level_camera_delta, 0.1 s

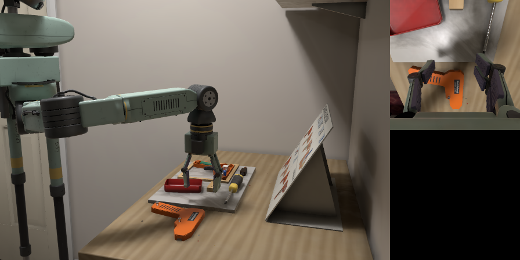R 19 377 1051, 0 100 0, 96 0 -29, 76. Camera 449, 0 21 98, 100 0 0

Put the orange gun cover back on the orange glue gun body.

R483506446500500501500
